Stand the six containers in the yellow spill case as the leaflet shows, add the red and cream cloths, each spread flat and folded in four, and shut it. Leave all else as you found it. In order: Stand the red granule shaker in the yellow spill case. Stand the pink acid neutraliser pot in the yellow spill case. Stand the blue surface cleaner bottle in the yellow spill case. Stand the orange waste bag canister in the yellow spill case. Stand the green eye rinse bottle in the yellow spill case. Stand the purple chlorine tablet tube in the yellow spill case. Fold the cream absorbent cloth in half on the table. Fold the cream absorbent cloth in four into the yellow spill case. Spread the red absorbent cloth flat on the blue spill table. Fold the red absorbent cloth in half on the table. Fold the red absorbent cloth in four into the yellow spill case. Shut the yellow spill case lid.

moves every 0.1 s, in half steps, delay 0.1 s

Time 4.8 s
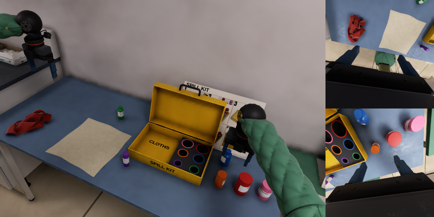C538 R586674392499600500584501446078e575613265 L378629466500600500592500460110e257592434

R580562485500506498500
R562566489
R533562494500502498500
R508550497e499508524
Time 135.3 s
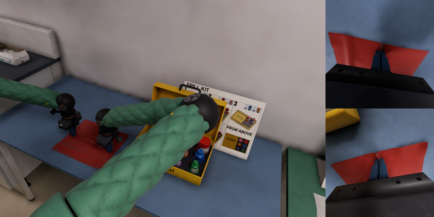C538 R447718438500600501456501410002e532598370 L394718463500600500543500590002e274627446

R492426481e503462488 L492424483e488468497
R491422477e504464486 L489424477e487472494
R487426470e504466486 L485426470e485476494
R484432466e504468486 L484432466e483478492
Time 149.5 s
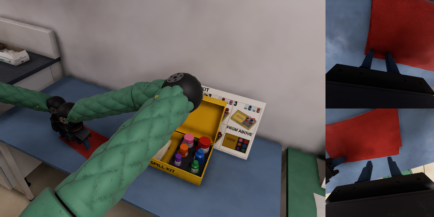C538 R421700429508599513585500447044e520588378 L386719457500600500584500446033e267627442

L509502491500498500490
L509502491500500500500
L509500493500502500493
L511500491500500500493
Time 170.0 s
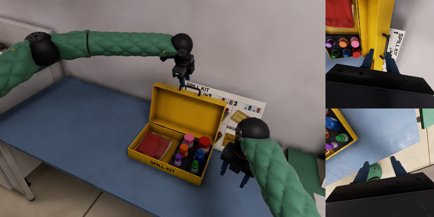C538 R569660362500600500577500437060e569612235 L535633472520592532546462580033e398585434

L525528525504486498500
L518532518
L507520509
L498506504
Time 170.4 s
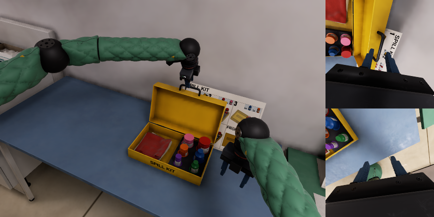C538 R569661362500600500577500437060e570612235 L542639478517591537537459584033e407590429

hold
L496496496
hold
hold
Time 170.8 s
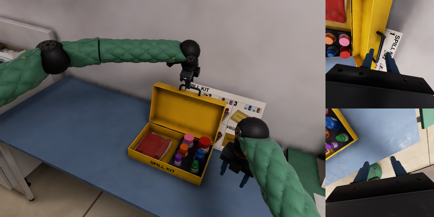C538 R569660362500600500577500437060e569612235 L541639478517591537537459583033e407590429

R500498500 L498498498
L498498498
hold
R498496498
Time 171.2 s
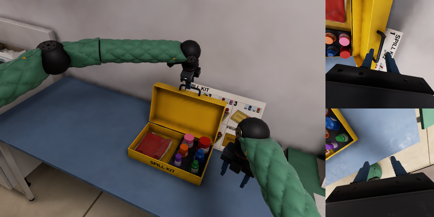C538 R570661362500600500577500437060e570612235 L542640478517591537537459583033e407590429

hold
hold
L500512504
L503528510
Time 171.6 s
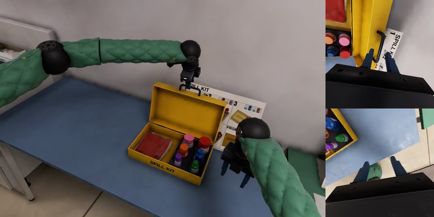C538 R570660362500600500577500437060e570612235 L542640478517591537537459583033e408590428

L503534512
L503526512
L499514506
hold
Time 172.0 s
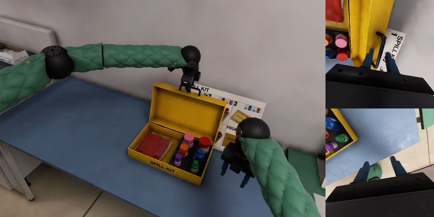C538 R570661362500600500577500437060e570612235 L543647481517591537537459583033e410594428

L494494497500500500500
L494494499500500500480
hold
hold
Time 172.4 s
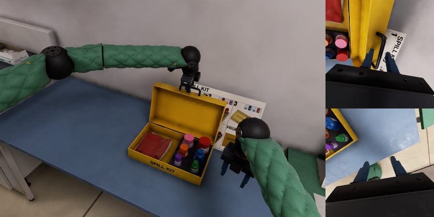C538 R570660362500600500577500437060e569612235 L543647481517591537537459583028e410594428

hold
L495496493
L483488470502500498500
L470482442504500496500
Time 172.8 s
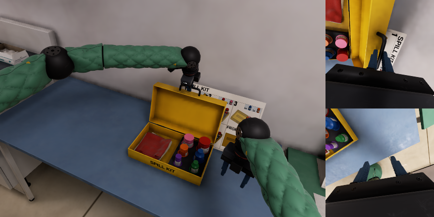C538 R570661362500600500577500437060e569612235 L542646479517591538537459583014e407593429

L459482417506500497500
L455488404508500497500
L453498400508500497500
L453506400508500497500
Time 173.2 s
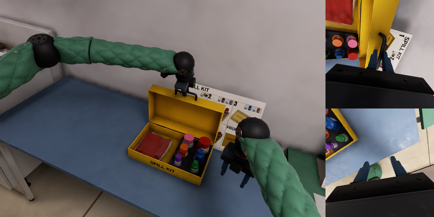C538 R570660362500600500577500437060e569612235 L534644460520588544536452580014e395584435

L455518402508500497500
L455526402509500495500
L457536406507500495500
L458544413506500497500
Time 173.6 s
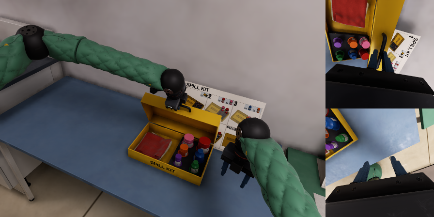C538 R570661362500600500577500437060e570612235 L525650440523584550534445577014e389580437

L460554415508500497500
L461560419508500497500
L464566425508500497500
L466576430508500497500e531528492
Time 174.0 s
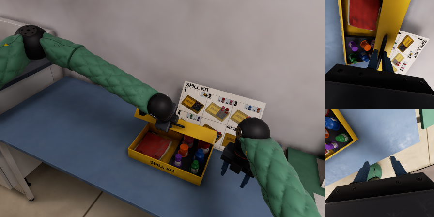C538 R570661362500600500577500437060e570612235 L517662423525580555533439573014e390582437

L469582438508500497500
L472586444508500497500
L477588453509500495500
R496496500 L481590459509500495500
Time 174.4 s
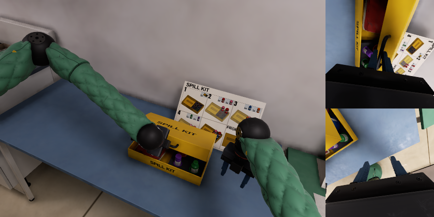C538 R570661362500600500577500437060e570612235 L513678413527576560531435569014e394586436

L485576472506500497500
L490556483504500498500
L493542489504500498500e523528491
L495530491
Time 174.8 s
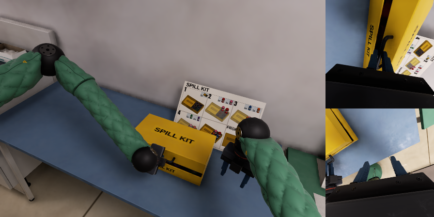C538 R570661362500600500577500437060e570612235 L510695408529572563529430566014e401596434

L497518494
L496512498
L496508498502500498500
L496506498
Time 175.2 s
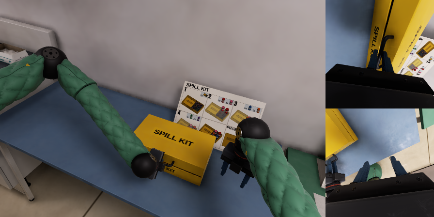C538 R570661362500600500577500437060e570612235 L510699407529571564529430565014e402598434

L496506498
L496504498500500500512
L498502498
L498500500
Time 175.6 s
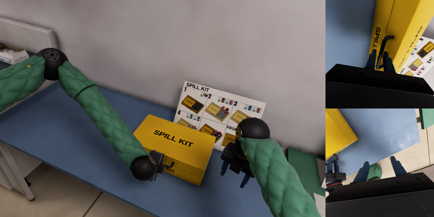C538 R570661362500600500577500437060e570612235 L510700406529571564529429565026e403599434

hold
hold
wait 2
L488474484
L477450475500500500534
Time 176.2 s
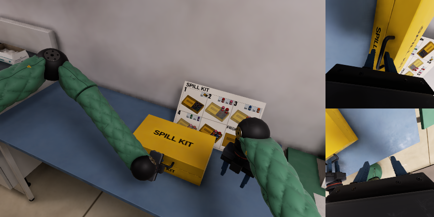C538 R570661362500600500577500437060e570612235 L510700407529571564529429565026e402598434

L457430489
L439424509
L425420525
L422420531e424446527
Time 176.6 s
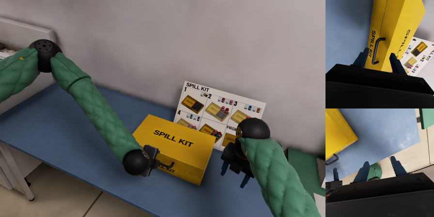C538 R570661362500600500577500437060e570612236 L500686405529571564529429564060e391587438

L421422535e421444523
L426426532e421448519
L439440525
L454454519
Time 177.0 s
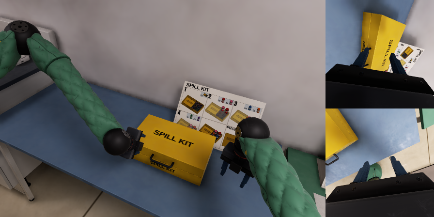C538 R570661362500600500577500437060e570612235 L485671412529571564529429565060e373576443

L475476511
hold
L498496500
hold
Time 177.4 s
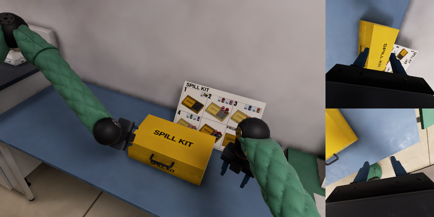C538 R570661362500600500577500437060e570612235 L480666414529571564529429565060e370574443

hold
hold
hold
L496498500
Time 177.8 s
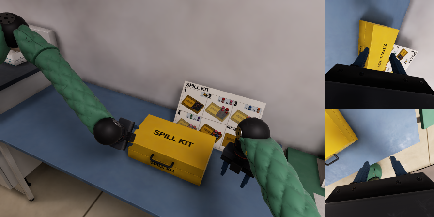C538 R570661362500600500577500437060e570612235 L480666414529571564529429565060e370574443

hold
hold
hold
hold
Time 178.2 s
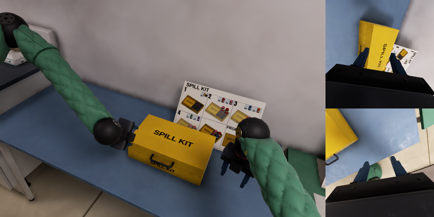C538 R570661362500600500577500437060e570612235 L480666415529571564529429565060e369574443

done
